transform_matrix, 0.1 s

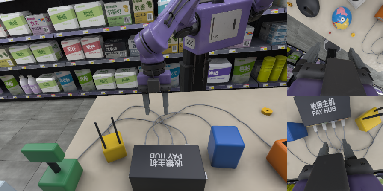R 498 -587 153, 19 -9 -98, -43 -90 0, 47. L 574 35 324, 0 0 -100, 0 -100 0, 94. Base. Camera 859 -721 478, -80 22 -57, 34 93 -12
right matrix: 0.883 -0.429 0.189 0.498 -0.420 -0.903 -0.088 -0.587 0.209 -0.002 -0.978 0.153; gripper: 0.047
left matrix: 1.000 0.000 -0.001 0.574 0.000 -1.000 0.000 0.035 -0.001 0.000 -1.000 0.324; gripper: 0.094
base: 0.000 0.000 0.000

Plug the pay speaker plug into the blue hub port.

right matrix: 0.884 -0.429 0.183 0.478 -0.422 -0.903 -0.082 -0.578 0.200 -0.005 -0.980 0.175; gripper: 0.087
left matrix: 1.000 0.000 0.000 0.574 0.000 -1.000 0.000 0.035 0.000 0.000 -1.000 0.324
